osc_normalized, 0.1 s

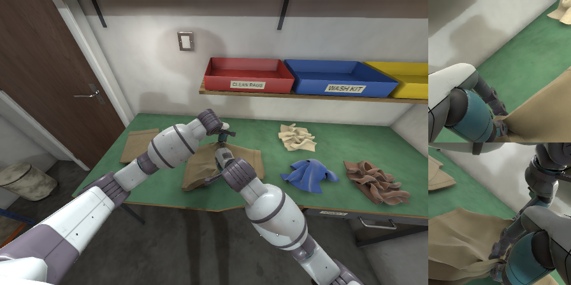R 582 11 896, 23 4 -97, 94 24 23, 1, tips 22 46 153, 35 66 154, 5 69 154. L 743 18 898, 1 -2 -100, -97 23 -1, 0, tips 20 -49 152, 31 -66 155, 4 -64 155. Base. Head 6 46. Camera 184 8 1469, 69 7 -72, 10 -100 0

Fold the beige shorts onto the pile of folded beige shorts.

[-0.004, 0.000, 0.065, -0.019, -0.041, 0.042, 1.00, 0.000, 0.000, 0.000, 0.000, 0.000, 0.000, 0.000, 0.000, 0.000, -0.005, 0.013, 0.058, -0.029, -0.015, 0.014, 1.00, 0.000, 0.000, 0.000, 0.000, 0.000, 0.000, 0.000, 0.000, 0.000, 0.000, 0.000, 0.000, 0.000, 0.000]
